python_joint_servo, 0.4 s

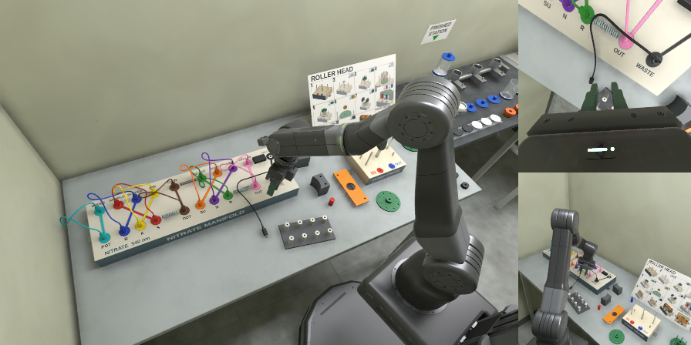R joints -20 40 85 18 51 -13, 543 168 145, -1 26 -97, 38 -89 -24, 24. Torso joints 485. Base. Camera 131 595 1009, 45 -40 -80, -61 -79 5
arm.servo_j([-0.350, 0.700, 1.486, 0.315, 0.895, -0.229])
arm.gripper.move(0.024)
torso.move(0.485)
base.move(0.000, 0.000, 0.000)

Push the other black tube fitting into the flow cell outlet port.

arm.servo_j([-0.436, 0.777, 1.421, 0.238, 1.012, 0.140])
